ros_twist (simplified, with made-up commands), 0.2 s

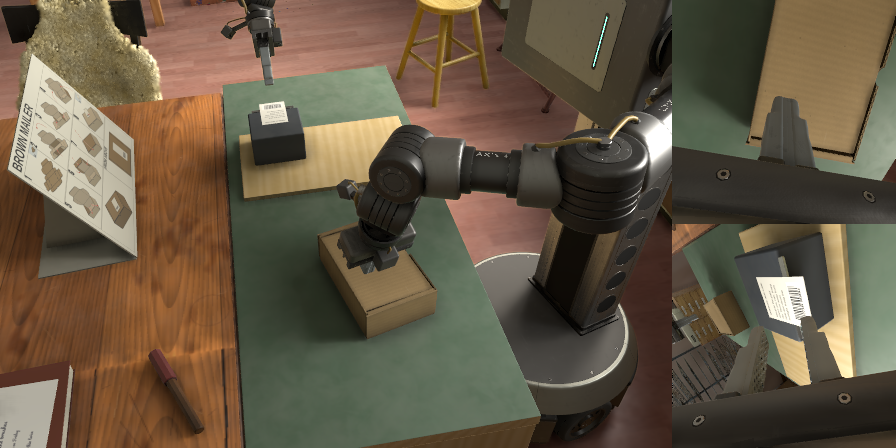R 538 -487 902, 21 75 -63, -20 -60 -78, 30. L 597 147 885, -1 -34 -94, -100 2 0, 0. Base. Camera 923 801 1670, -28 -67 -69, -91 42 -4

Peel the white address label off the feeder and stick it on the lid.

right_twist: {linear: {x: 0.004, y: -0.013, z: -0.062}, angular: {x: 0.04, y: -0.09, z: 0.11}}
right_gripper: {position: 0.030}
left_twist: {linear: {x: 0.000, y: 0.000, z: 0.000}, angular: {x: 0.00, y: 0.00, z: 0.00}}
left_gripper: {position: 0.000}
cmd_vel: {linear: {x: 0.000, y: 0.000}, angular: {z: 0.00}}
